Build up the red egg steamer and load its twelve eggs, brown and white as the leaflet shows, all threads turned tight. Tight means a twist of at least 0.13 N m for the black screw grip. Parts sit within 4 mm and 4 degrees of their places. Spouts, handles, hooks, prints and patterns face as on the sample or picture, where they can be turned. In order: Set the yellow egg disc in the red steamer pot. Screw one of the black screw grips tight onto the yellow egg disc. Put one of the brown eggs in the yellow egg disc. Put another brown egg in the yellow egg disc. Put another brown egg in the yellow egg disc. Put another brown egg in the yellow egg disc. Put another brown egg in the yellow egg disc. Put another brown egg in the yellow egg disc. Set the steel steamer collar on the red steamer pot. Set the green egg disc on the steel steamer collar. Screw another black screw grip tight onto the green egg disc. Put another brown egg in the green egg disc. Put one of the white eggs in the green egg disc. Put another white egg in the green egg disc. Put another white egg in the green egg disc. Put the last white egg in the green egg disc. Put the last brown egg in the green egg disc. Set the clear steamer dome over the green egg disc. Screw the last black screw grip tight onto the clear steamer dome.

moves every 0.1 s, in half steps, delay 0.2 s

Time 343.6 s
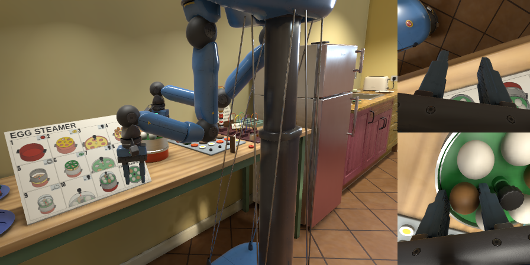C515 R445584558497600502403496524042e525540558 L439597449499600500402499483041e504562490

hold
R500494500502500506500
R498488501502498511500
R500484500
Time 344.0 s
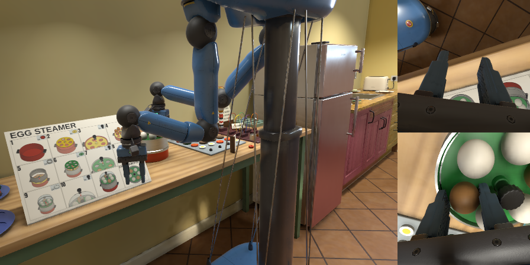C515 R445584558497600502403496524042e525540558 L439597449499600500402499483041e504562490

R502480499
R502470499
R500464500
R500460500
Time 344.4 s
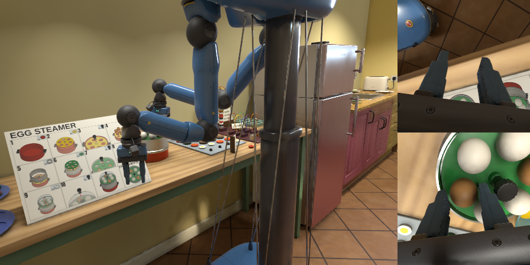C515 R445580558491600503403491523042e527541558 L439597449499600500402499483041e504562490

R500460500500498500500
R494470500500484497500
R489482502500466494500
R483486504499448493500
